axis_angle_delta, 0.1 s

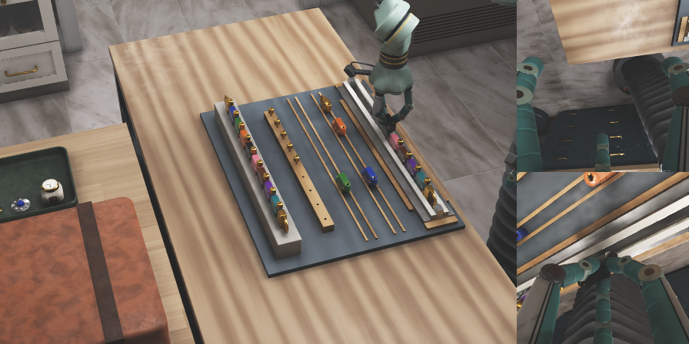R 343 -361 963, 0 1 -100, -99 -14 0, 12, tips 0 -13 146, 11 6 146, -13 8 146. L 520 152 1175, 0 0 -100, 0 -100 0, 142, tips 0 82 147, 71 -41 147, -71 -41 147. Base. Camera 1487 592 2136, -46 -57 -67, -77 64 -2

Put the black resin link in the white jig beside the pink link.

right position: 0.0 0.0 -1.7; rotation: 0.98 -0.14 0.15 3.2; gripper: 0.0; thumb: 0.0 0.9 -0.4; index: -1.0 -0.6 -0.6; middle: 1.1 -0.7 -0.6
left position: 0.0 0.0 0.0; rotation: -0.16 0.95 0.27 0.1
base: 0.0 0.0 0.0
